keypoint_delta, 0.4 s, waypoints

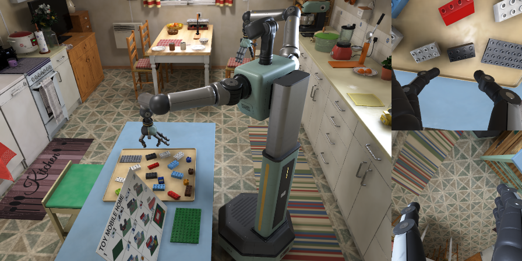R 344 716 1994, 0 100 0, -76 0 -65, 126, tips 0 -75 145, 23 74 147, 0 74 147, -23 74 147. L -302 1019 1369, 0 100 1, -100 0 -9, 59, tips 0 39 145, 23 -103 129, 0 -37 147, -23 -103 129. Base. Camera 1112, -2 56 83, 100 3 0

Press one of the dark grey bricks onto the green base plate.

R500501501501499499501499499 L492515489496501500505501501t500500500i500500500m500500500r500500500 B500500500
